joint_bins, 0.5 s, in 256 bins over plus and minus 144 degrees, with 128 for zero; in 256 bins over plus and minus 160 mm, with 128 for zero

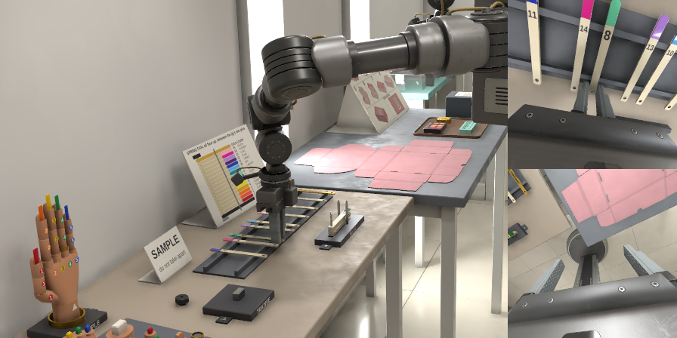R joints 139 18 -123 139 -46 20 -155, 356 -150 296, 0 0 -100, 0 -100 0, 110. L joints 89 52 -119 99 -60 -5 -31, 476 409 28, 0 0 -100, 24 -97 0, 14. Torso joints 765. Camera -532 1737 665, 60 -75 -28, -79 -61 -6

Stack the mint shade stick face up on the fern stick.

128 128 128 128 128 128 128 255 129 128 128 129 127 128 127 1 128
